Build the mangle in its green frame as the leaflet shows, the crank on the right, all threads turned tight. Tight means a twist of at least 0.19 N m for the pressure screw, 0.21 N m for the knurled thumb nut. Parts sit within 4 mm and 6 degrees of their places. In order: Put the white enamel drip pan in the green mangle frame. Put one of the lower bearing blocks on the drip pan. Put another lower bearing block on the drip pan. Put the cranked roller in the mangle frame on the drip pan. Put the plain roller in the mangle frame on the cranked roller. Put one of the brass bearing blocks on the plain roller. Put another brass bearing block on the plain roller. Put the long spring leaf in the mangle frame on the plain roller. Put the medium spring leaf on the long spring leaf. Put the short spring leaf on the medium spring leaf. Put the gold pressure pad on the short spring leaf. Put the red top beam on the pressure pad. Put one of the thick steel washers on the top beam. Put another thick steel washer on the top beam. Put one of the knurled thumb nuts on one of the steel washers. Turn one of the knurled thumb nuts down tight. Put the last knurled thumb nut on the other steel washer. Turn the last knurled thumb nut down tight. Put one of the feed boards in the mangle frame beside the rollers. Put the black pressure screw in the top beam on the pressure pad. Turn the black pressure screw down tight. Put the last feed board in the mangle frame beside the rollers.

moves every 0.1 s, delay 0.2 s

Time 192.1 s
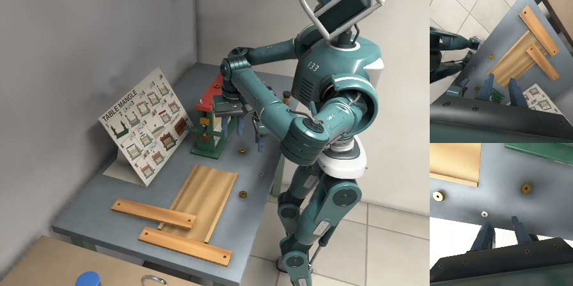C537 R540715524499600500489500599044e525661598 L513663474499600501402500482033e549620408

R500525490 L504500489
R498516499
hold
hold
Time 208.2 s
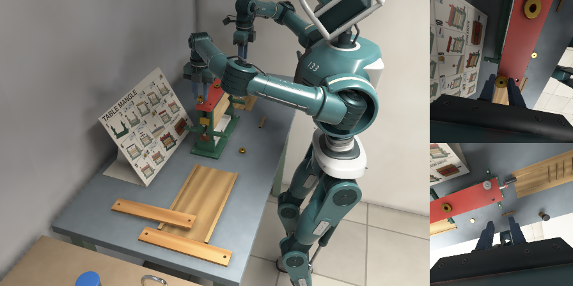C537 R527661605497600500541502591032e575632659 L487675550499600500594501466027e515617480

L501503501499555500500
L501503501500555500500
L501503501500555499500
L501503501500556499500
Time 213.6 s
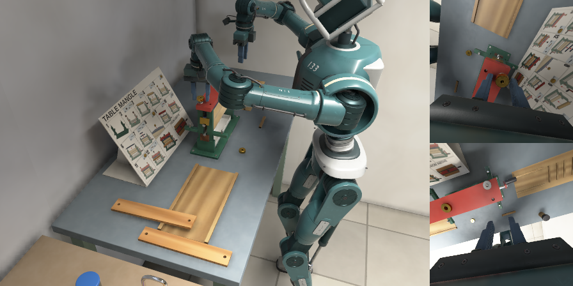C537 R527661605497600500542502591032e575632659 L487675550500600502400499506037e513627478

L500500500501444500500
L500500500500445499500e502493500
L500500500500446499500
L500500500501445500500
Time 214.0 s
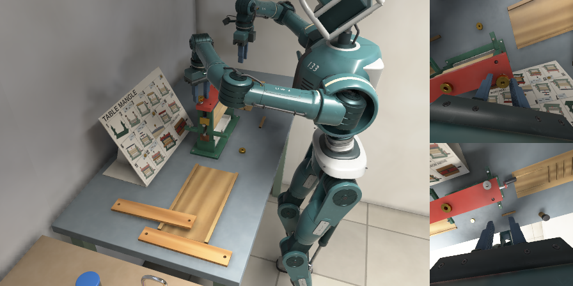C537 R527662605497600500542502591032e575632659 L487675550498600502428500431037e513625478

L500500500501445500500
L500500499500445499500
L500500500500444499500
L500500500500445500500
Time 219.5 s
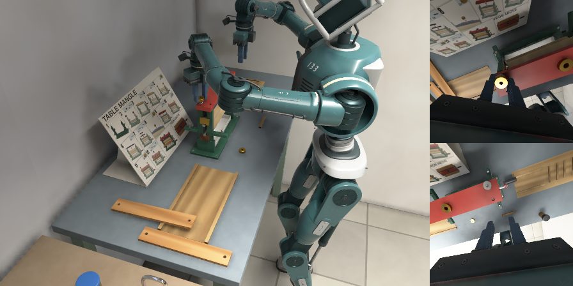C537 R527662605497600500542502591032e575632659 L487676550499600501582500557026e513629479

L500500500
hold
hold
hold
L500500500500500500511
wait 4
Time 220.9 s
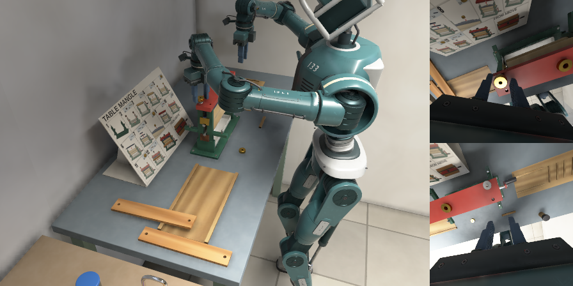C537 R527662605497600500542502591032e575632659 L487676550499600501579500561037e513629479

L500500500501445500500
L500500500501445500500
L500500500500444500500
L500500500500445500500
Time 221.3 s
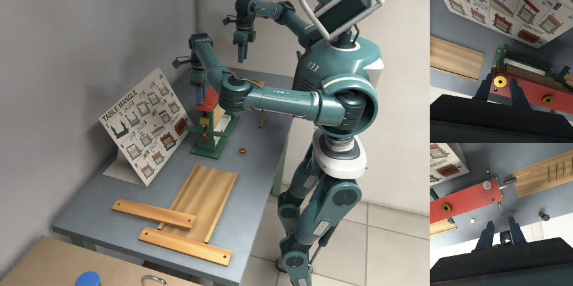C537 R527662605497600500542502591032e575632659 L488676550500600501514499599037e513629479

L500500500501446500500
L499500500501444500500
L499500500501445500500
L500500500501445500500
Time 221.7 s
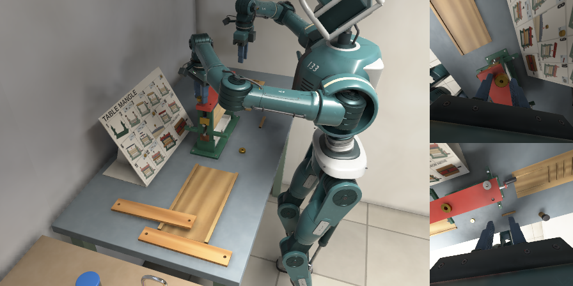C537 R527662605497600500542502591032e575632659 L487676550499600501436499577037e513628479

L500500500501445500500
L500500500500444500500
L500500500500444500500
L500500500501446500500
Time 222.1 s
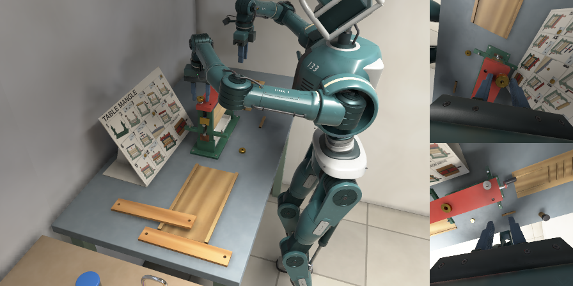C537 R527662605497600500542502591032e575632659 L487676550499600501400499505037e513627478

L500500500501445500500
L500500499501444500500
L500500500501445500500
L500500500501445500500
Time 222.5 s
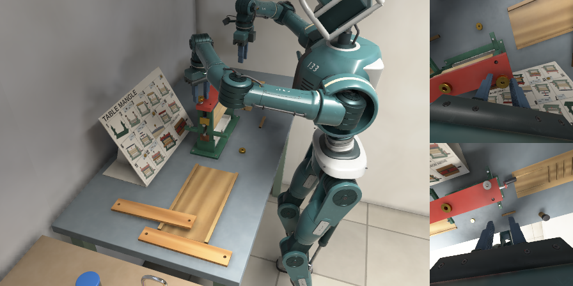C537 R527662605497600500542502591032e575632659 L487676550498600501429500430037e513626479

L500500500500445500500
L500500500500446499500e501494503
L500500500501445500500
L500499500501444500500
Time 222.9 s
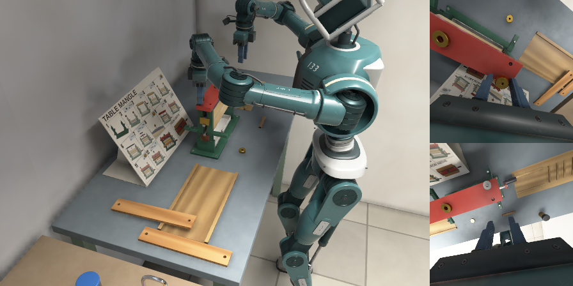C537 R527661605497600500542502591032e575632659 L487676550498600500503500400037e513625479

L500500500501445500500
L500500500501445500500
L501500500500445499500
L500500500500445499500
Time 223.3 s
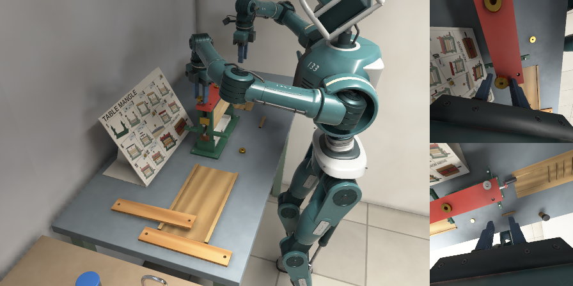C537 R527662605497600500542502591032e575632659 L487676550499600501576502435037e514623479

L500500500501448500500
L500500500501466500500
L500500500500487500500
hold
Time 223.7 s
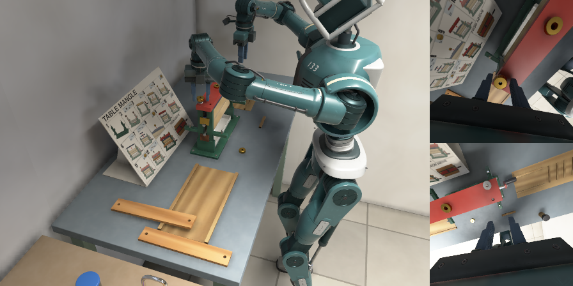C537 R527662605497600500542502591032e575632659 L487676550499600501600501506037e514621479

hold
L500500500500500500479
hold
hold
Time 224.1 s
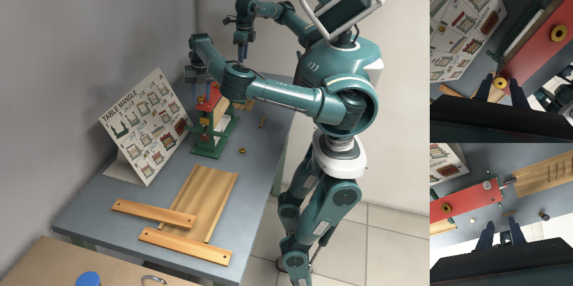C537 R527662605497600500542502591032e575632659 L487676550499600500599501512037e514621479

hold
L502500500500503500500
L502500500500521500500
L502500500500542500500
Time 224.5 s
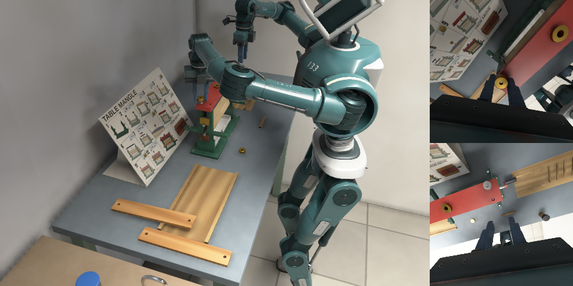C537 R527662605497600500542502591032e575632659 L487676550499600500599501512026e514621479

L502500500499554499500
L501500500499556499500
L501500500499556500500
L501500500500556500500
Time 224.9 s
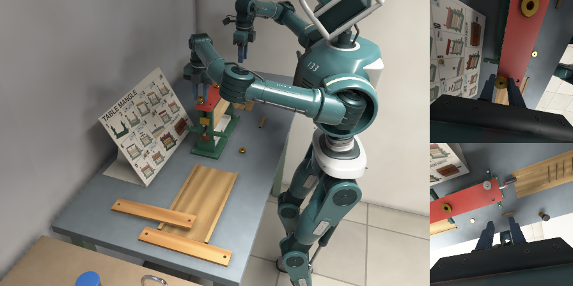C537 R527662605497600500542502591032e575632659 L487676550499600500588501452026e514622479

L501500501500556499500
L501500501499555499500
L500500501499554500500
L500500501500555500500
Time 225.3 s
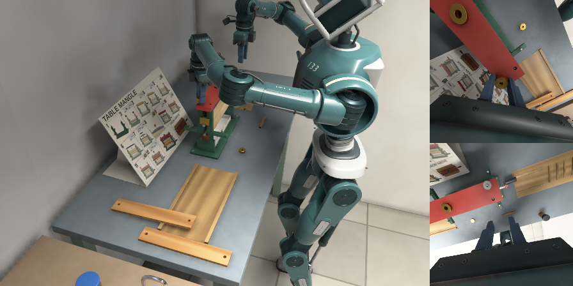C537 R527661605497600500542502591032e575632659 L487676549500600500523500403026e513624479

L500500502500555500500
L500500502499555500500
L500500502499556500500
L501500502500555500500
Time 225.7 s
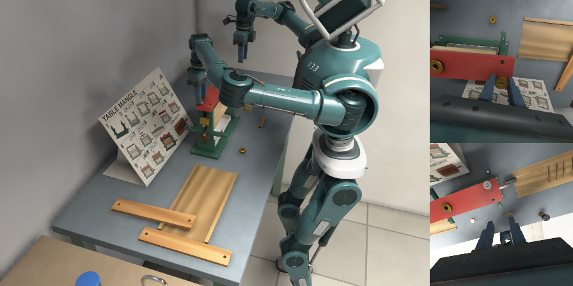C537 R527661605497600500541501591032e575632659 L487676549499600500444500417026e513626479

L501500503500556500500
L501500503500556500500
L501500503500555499500
L502499503500556499500
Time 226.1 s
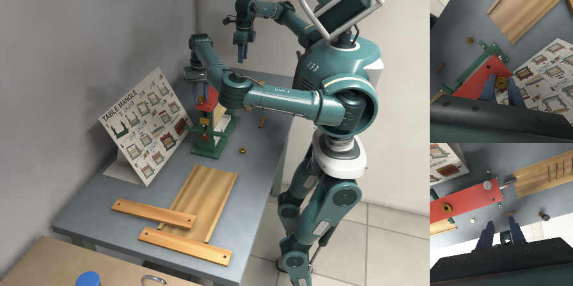C537 R527661605497600500542501591032e575632659 L487676549499600500401499485026e513627479

L502499503500555500500
L502499503500556499500
L502499503500555499500
L503499503500556499500
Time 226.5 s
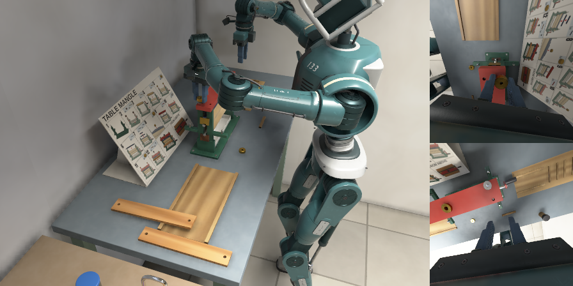C537 R527662605497600500542501591032e575632659 L487676549499600500422499563026e513628479

L503499502499556499500
L503499502499555499500
L503499502499555499500
L503499502499556499500
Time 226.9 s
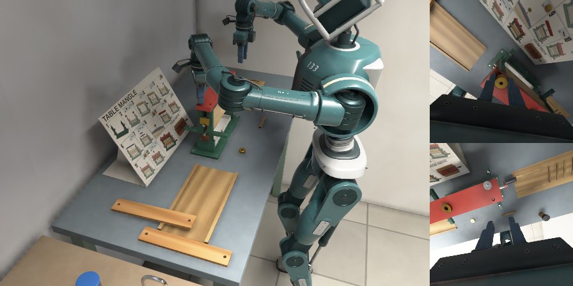C537 R527662605497600500542502591032e575632659 L487676549499600500493500600026e513629479

L503499501499555499500
L503499501499553499500
L503499501500535500500
L503499501500514500500
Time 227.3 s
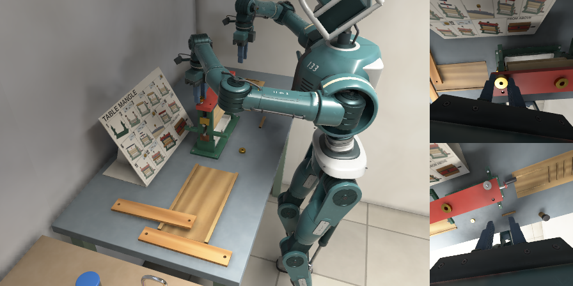C537 R527662605497600500542502591032e575632659 L487676550499600501569500573026e513630479

hold
hold
L501500500500500500500
hold
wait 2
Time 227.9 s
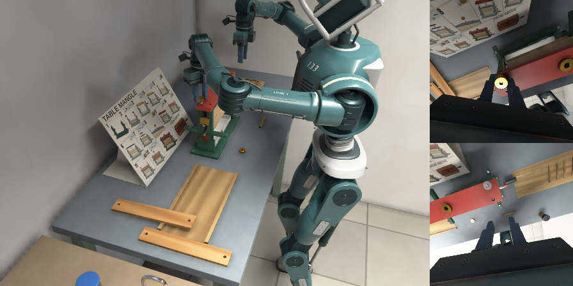C537 R527662605497600500542502591032e575632659 L487676550499600501583501556026e513630479

L500500500500500500500
hold
hold
hold
L500500500500500500511
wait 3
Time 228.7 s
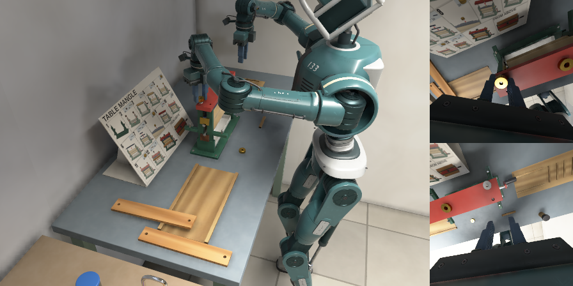C537 R527662605497600500542502591032e575632659 L487676550499600501583500556027e513630479

hold
L501500500500499500500
L502500500500495500500
L502500500500477499500
L501500500500457499500
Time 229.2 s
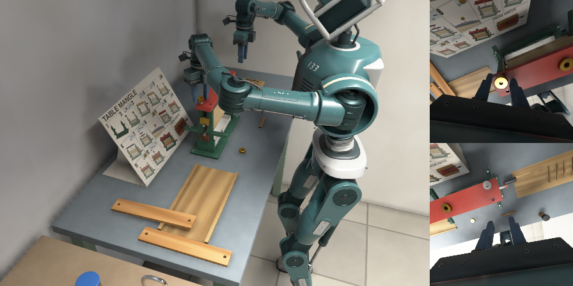C537 R527662605497600500542502591032e575632659 L487676550499600501583500556037e513630479

L500500501500448500500
L500500501501447500500
L500500500501446500500
L500500500501446500500
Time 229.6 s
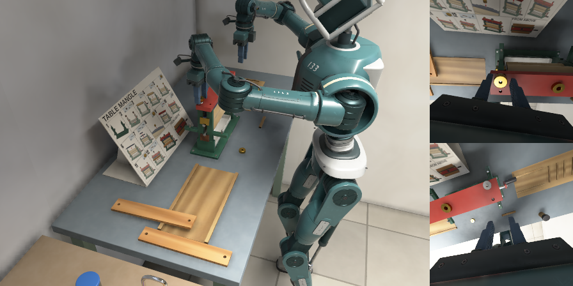C537 R527662605497600500542502591032e575632659 L487676550499600500543500590037e513630479

L500500500501446500500
L500500500501446500500
L500500500501446500500
L500500500501445500500
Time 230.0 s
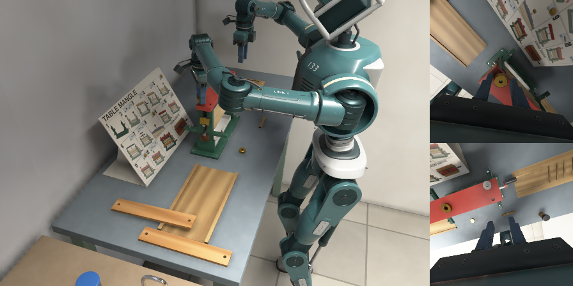C537 R527662605497600500542502591032e575632659 L487676550499600501464498593037e513629479

L500500500501446500500
L500500500501446500500
L500500500501446499500
L499499500501446499500
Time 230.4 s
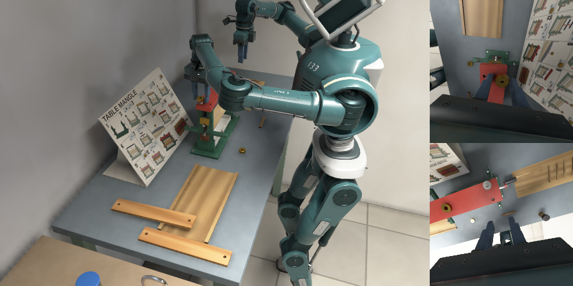C537 R527662605497600500542502591032e575632659 L487676550499600502407498538037e513628478

L499499500501446500500
L500500500500446500500
L501500500500446500500
L500500500501446500500
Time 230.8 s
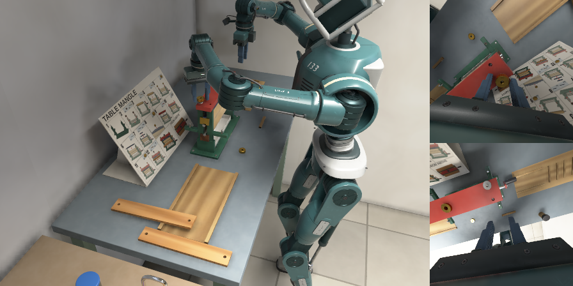C537 R527662605497600500542502591032e575632659 L487676550498600502409499459037e513627478

L500500500501446500500
L500500499501446500500
L500500500501446500500
L500500500501447500500
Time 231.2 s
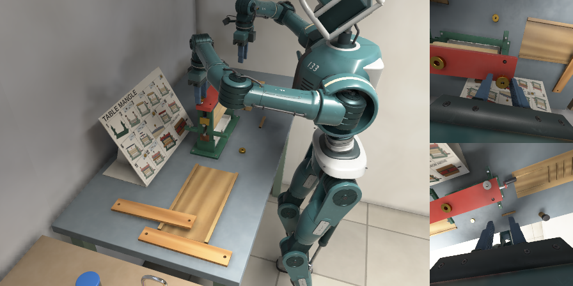C537 R527662605497600500542502591032e575632659 L487676550498600501467500406037e513626479

L500500500501447500500
L500500500501446499500
L500500500501446499500e501493502
L500500500500446500500
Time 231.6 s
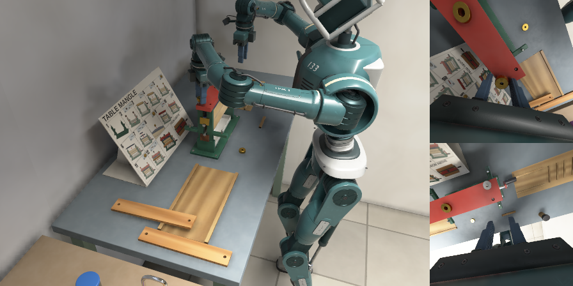C537 R527662605497600500542502591032e575632659 L487676550498600501546502411037e513625478

L500500500500446500500
L500500500501450500500
L500500500501469500500
hold
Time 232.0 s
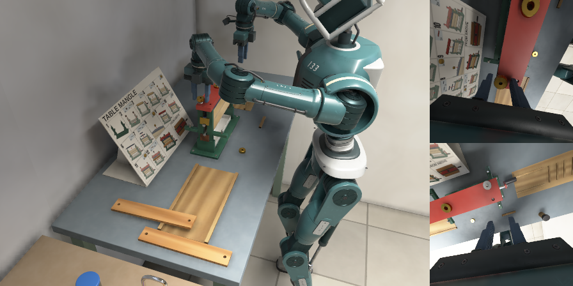C537 R527662605497600500542502591032e575632659 L487676550498600500596502472037e514623479

L500500500500498500500
hold
hold
L500500500500501500479
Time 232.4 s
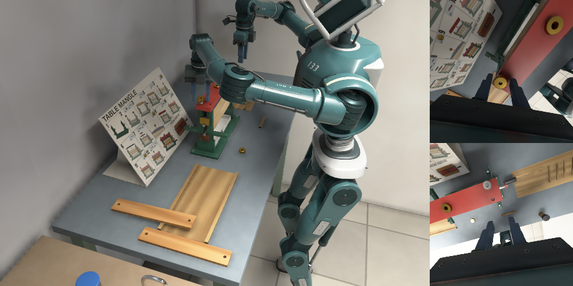C537 R527662605497600500542502591032e575632659 L487676550498600500600502500037e514622479

hold
hold
hold
L501500500500504499500
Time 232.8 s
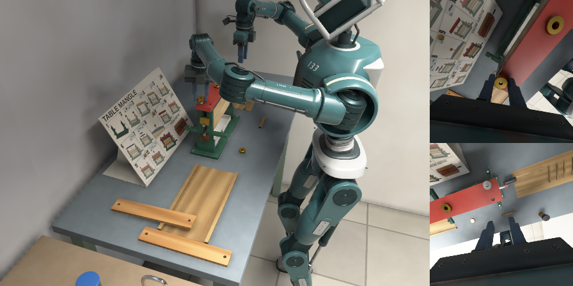C537 R527662605497600500542502591032e575632659 L487676550498600500600502500027e514622479

L502500500499522499500
L501500500499542500500
L501500500499553500500
L501500500499555500500
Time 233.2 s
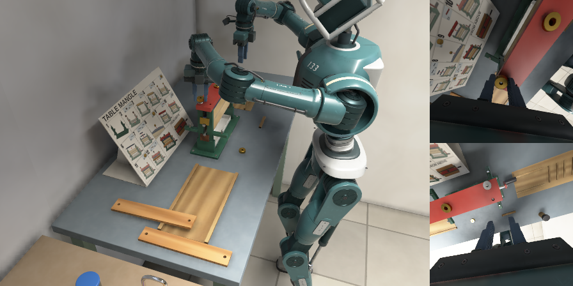C537 R527662605497600500542502591032e575632659 L487676550499600500599501486026e514622479

L501500500499554500500
L500500500499554499500
L500500500499554499500
L500500501499553500500
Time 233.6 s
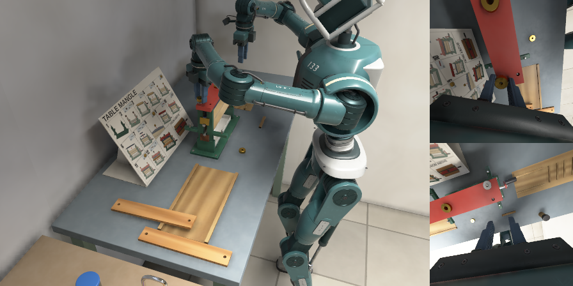C537 R527661605497600500542502591032e575632659 L487676550498600500559501419026e513624479

L500500501499554501500
L500500501499554501500
L500500502499554500500
L500500502498555500500
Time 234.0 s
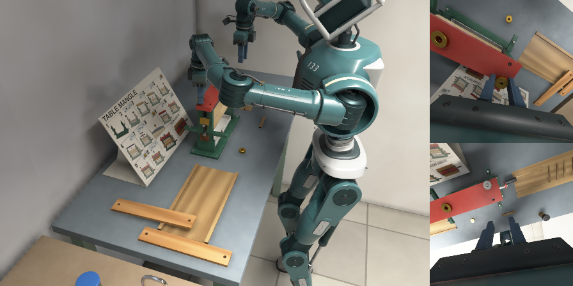C537 R527661605497600500542502591032e575632659 L487676549498600500483500402026e513626479

L500500502499554500500
L500500503499554500500
L500500503500554500500
L501500503500554500500
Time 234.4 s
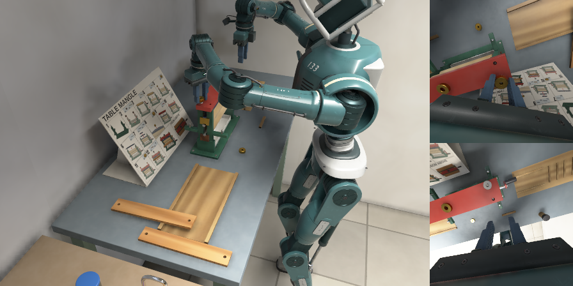C537 R527661605497600500542502591032e575632659 L487676549498600500417499445026e513627479

L501500503500555500500
L501500503500555500500
L502500503500555500500
L502500503499554500500
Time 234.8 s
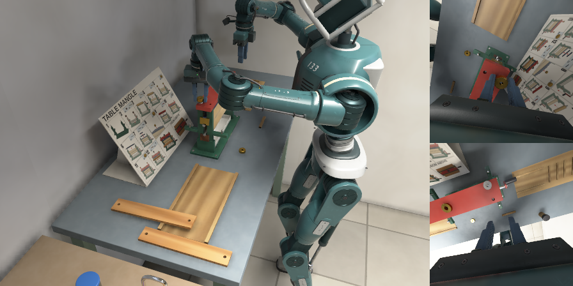C537 R527661605497600500542501591032e575632659 L487676549498600500402498522026e513628478

L502500503499555499500
L503500503499555499500
L503500503499555499500
L503500502499554499500
